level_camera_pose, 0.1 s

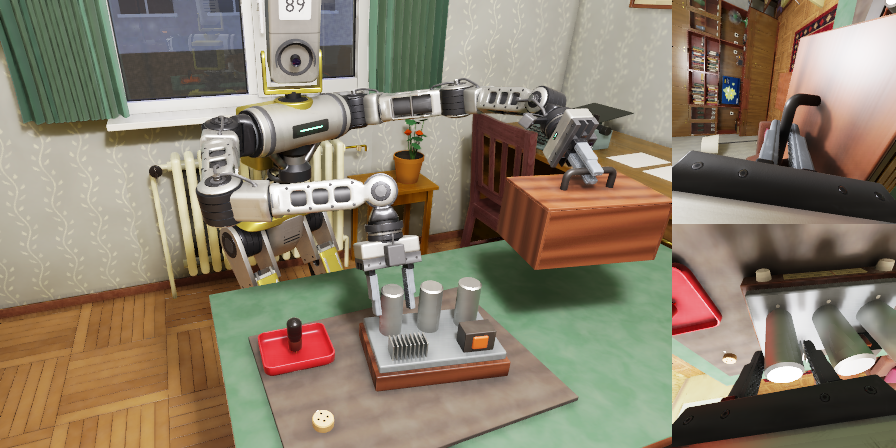R 104 516 700, 13 91 -40, 95 0 31, 55. L 472 307 818, 14 42 -90, -7 91 42, 12. Base. Camera 641, 0 45 89, 100 0 0
R526629425513591460595500531055 L618577454514542410493591542012 B500500500

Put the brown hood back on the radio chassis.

R526622425 L608576451514542410494591541000
